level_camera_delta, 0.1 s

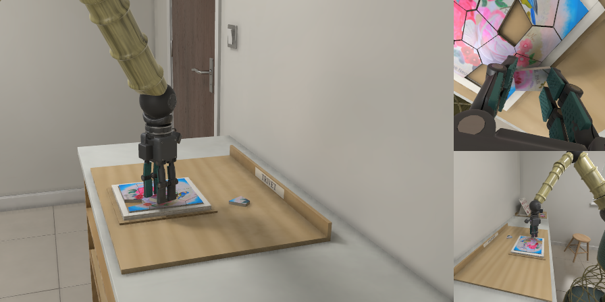R -159 468 1177, 0 100 -1, 68 0 -73, 43. Camera 1342, 0 29 96, 100 -2 0

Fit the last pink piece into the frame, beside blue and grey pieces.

R508506535501449499496
